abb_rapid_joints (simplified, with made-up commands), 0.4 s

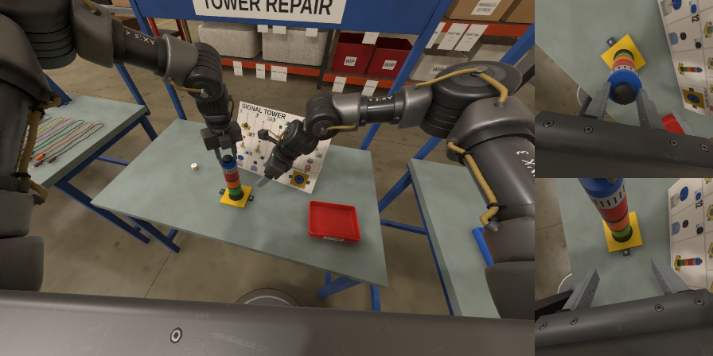R joints 98 14 -109 101 -43 -1 100, 525 35 189, 11 49 -87, 97 -22 0, 80. L joints 120 13 -132 97 -53 25 -160, 552 159 234, 0 0 -100, 48 -88 0, 40. Torso joints 776. Base. Camera 126 3 665, 62 3 -78, 5 -100 0
T_ROB_R: MoveAbsJ [98.2,13.8,-108.5,100.7,-42.7,-0.6,100.2], v10, fine, tool0;
T_ROB_R: g_MoveTo 80.0;
T_ROB_L: MoveAbsJ [119.5,13.1,-131.8,96.7,-52.9,24.7,-160.5], v10, fine, tool0;
T_ROB_L: g_MoveTo 39.9;
Set_torso [775.7];
Set_base [0.0,0.0,0.0];

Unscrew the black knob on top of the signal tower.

T_ROB_R: MoveAbsJ [98.2,13.8,-108.5,100.8,-42.7,-0.6,100.3], v10, fine, tool0;
T_ROB_L: MoveAbsJ [119.6,12.9,-132.1,96.7,-52.6,24.7,-162.7], v10, fine, tool0;
T_ROB_L: g_MoveTo 39.4;
Set_base [-0.1,0.0,0.0];
